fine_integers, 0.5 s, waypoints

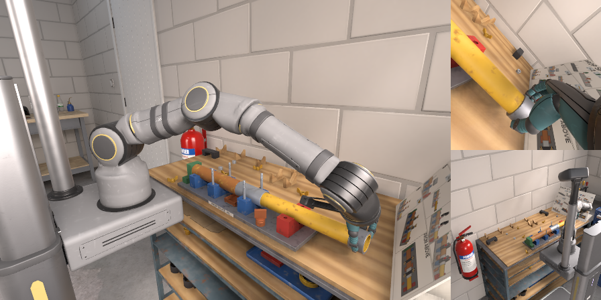R 367 -489 73, 14 -1 -99, 99 -1 14, 41, tips 12 13 104, 18 66 105, 3 67 105. Base. Camera -129 -632 411, 63 72 -28, 74 -67 -4
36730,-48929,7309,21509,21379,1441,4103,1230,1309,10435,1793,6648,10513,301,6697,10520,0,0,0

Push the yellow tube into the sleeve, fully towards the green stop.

36793,-44140,7325,21509,21405,1451,2615,1552,4375,9525,1752,4693,10098,326,5340,10206,-3,-7,2
